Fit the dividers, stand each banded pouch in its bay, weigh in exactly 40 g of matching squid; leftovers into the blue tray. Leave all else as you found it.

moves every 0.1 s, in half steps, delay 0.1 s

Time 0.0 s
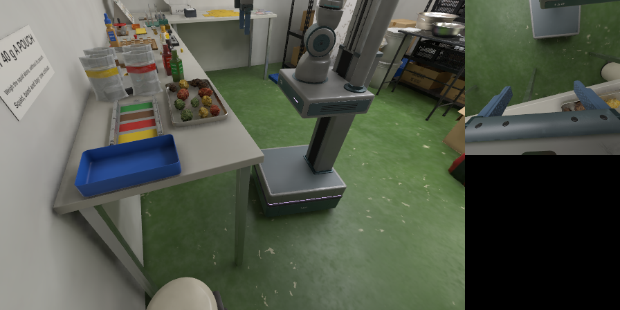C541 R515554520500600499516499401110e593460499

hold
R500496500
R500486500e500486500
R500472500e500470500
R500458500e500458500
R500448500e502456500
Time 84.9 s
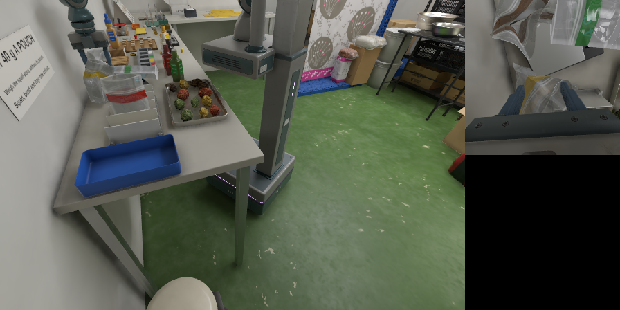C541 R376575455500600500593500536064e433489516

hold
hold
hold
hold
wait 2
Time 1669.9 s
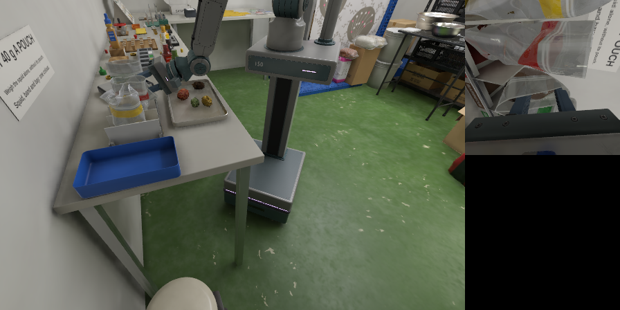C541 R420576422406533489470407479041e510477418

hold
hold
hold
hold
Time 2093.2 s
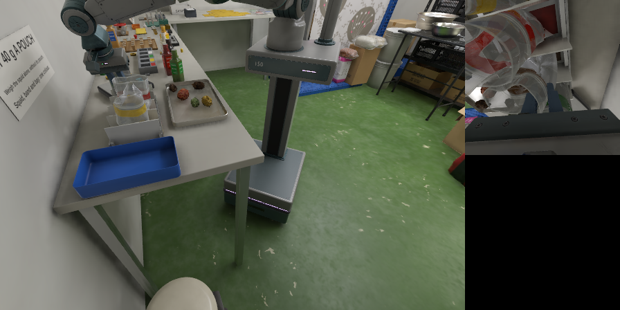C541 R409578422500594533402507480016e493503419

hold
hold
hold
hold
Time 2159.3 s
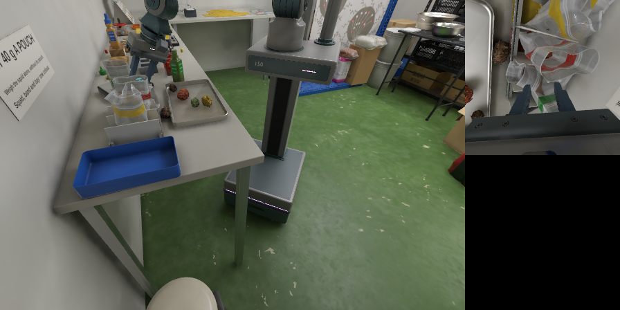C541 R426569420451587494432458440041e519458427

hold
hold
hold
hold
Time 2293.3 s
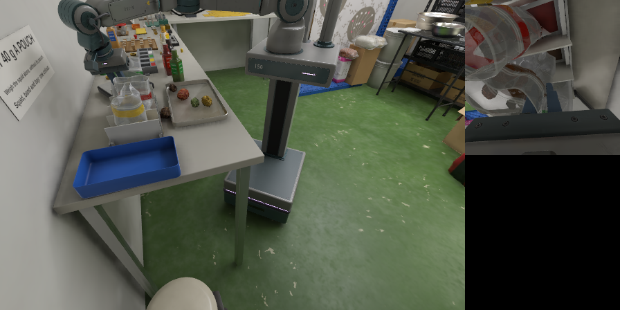C541 R410578423504595532402510482013e461517473

hold
hold
hold
hold
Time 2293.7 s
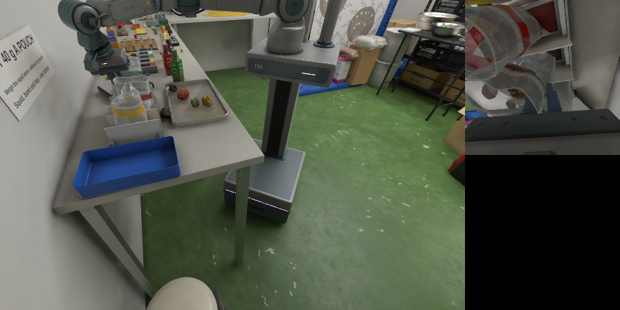C541 R410578423504595532402510482013e461517473

hold
hold
hold
hold
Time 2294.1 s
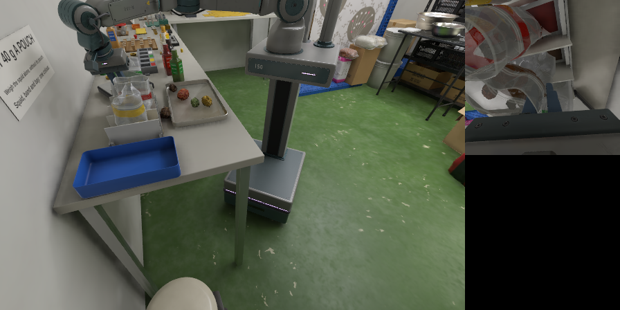C541 R410578423504595532402510482013e461517473

hold
hold
hold
hold
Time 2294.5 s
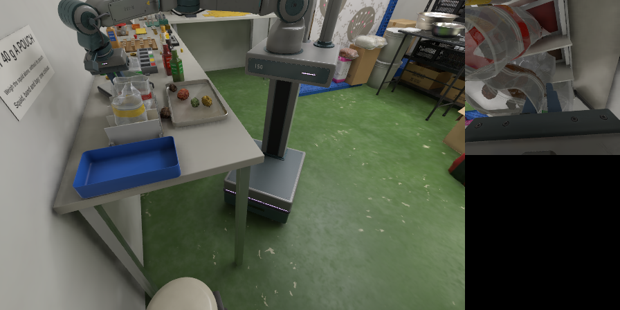C541 R410578423504595532402510482013e461517473

hold
hold
hold
hold
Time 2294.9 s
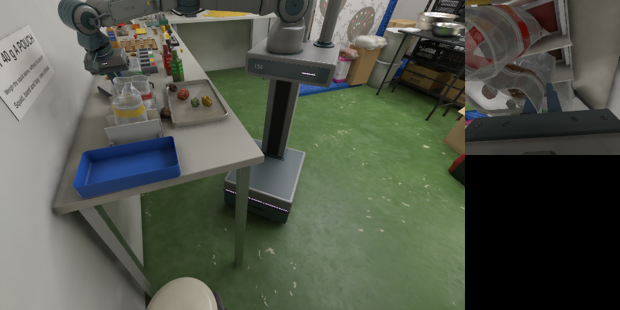C541 R410578423504595532402510482013e461517473

hold
hold
hold
hold
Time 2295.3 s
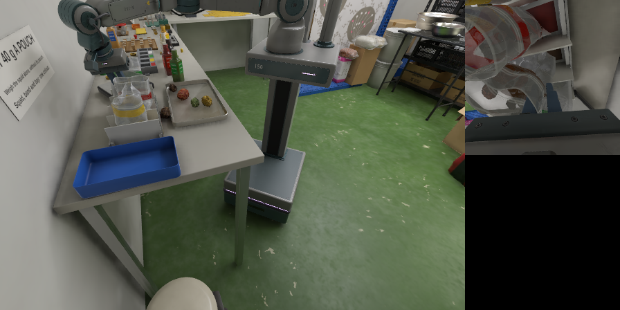C541 R410578423504595532402510482013e461517473

hold
hold
hold
hold
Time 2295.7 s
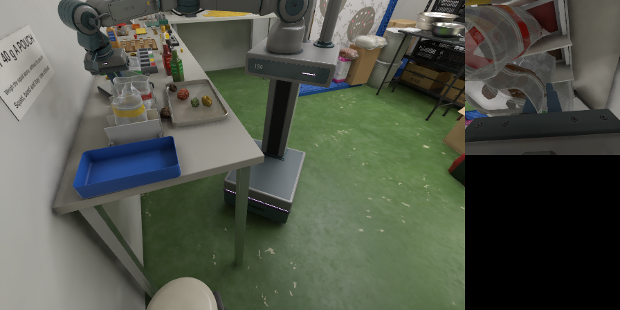C541 R410578423504595532402510482013e461517473

hold
hold
hold
hold
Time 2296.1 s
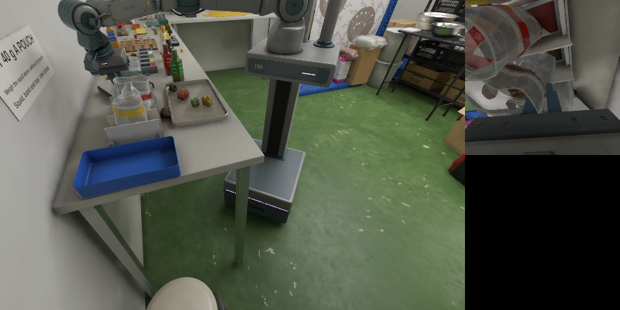C541 R410578423504595532402510482013e461517473

hold
hold
hold
hold
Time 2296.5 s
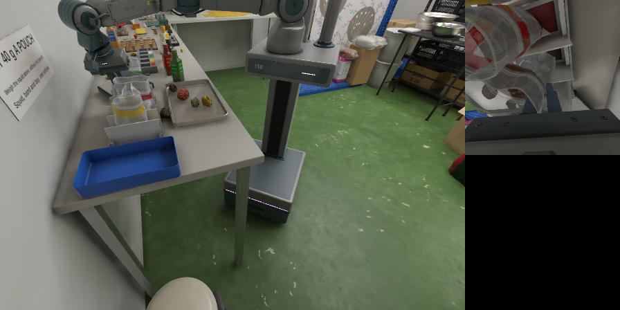C541 R410578423504595532402510482013e461517473

hold
hold
hold
hold
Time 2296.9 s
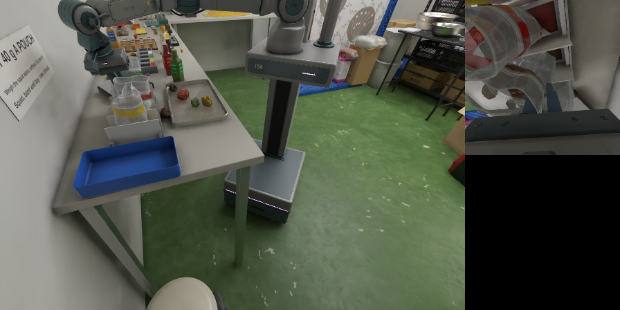C541 R410578423504595532402510482013e461517473

hold
hold
hold
hold
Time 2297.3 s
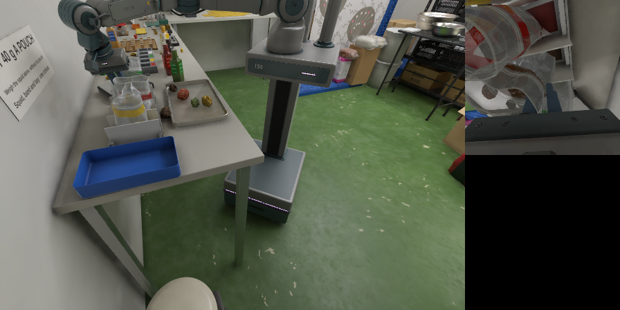C541 R410578423504595532402510482013e461517473

hold
hold
hold
hold
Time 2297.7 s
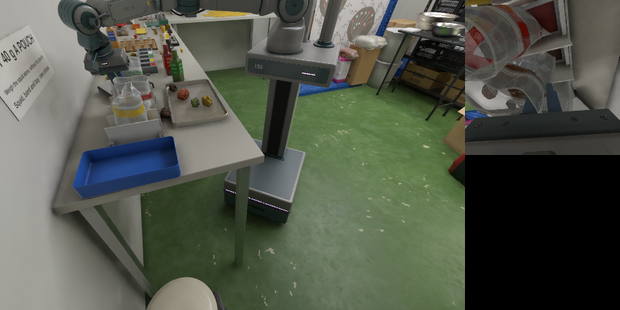C541 R410578423504595532402510482013e461517473

hold
hold
hold
hold
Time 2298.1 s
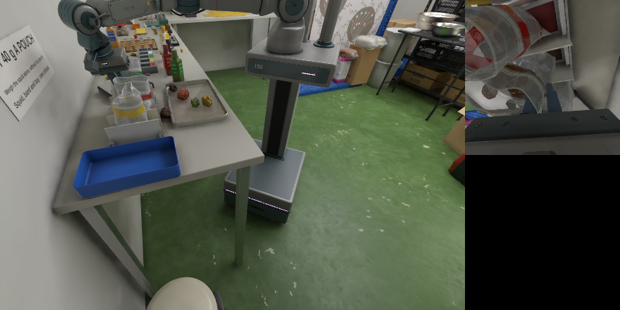C541 R410578423504595532402510482013e461517473

hold
hold
hold
hold
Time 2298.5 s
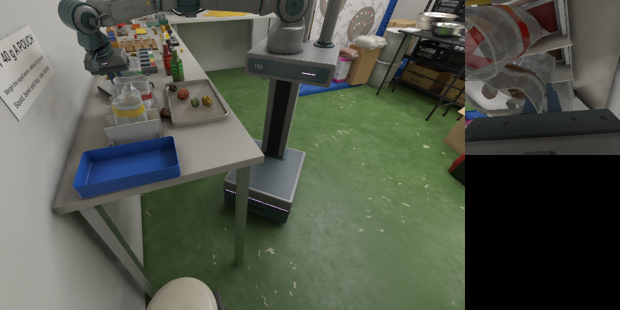C541 R410578423504595532402510482013e461517473

hold
hold
hold
hold
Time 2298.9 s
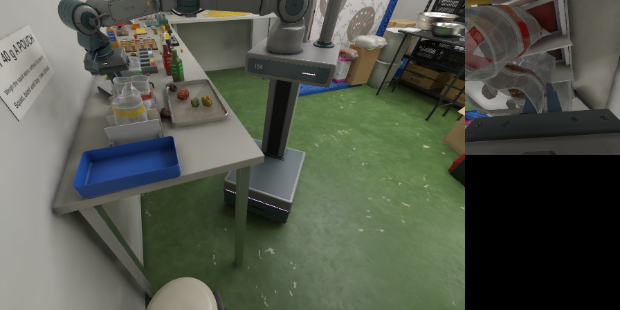C541 R410578423504595532402510482013e461517473

hold
hold
hold
hold
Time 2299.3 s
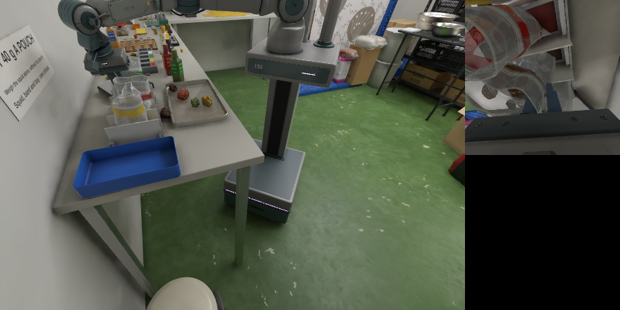C541 R410578423504595532402510482013e461517473

hold
hold
hold
hold
